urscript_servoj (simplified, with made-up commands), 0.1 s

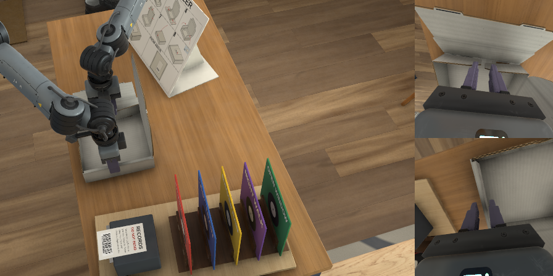R joints 2 15 -16 79 -49 -70 0, 383 -206 62, 1 0 -100, -89 45 -1, 26. L joints 2 -1 -66 74 -7 -75 46, 202 -106 51, 0 -1 -100, 46 89 -1, 27. Torso joints 713. Base. Camera 1112 -497 1181, -45 39 -80, 65 76 1
right: servoj([0.0380, 0.2581, -0.2870, 1.3796, -0.8472, -1.2233, -0.0009])
right: rq_move(185)
left: servoj([0.0405, -0.0184, -1.1509, 1.2890, -0.1211, -1.3107, 0.7957])
left: rq_move(182)
set_torso([0.713])
set_base([0.000, 0.000, 0.0000])

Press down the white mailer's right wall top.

right: servoj([-0.0025, 0.2442, -0.2618, 1.4427, -0.8858, -1.2659, 0.0265])
left: servoj([0.0381, -0.0167, -1.1507, 1.2679, -0.1181, -1.2964, 0.7981])
left: rq_move(162)
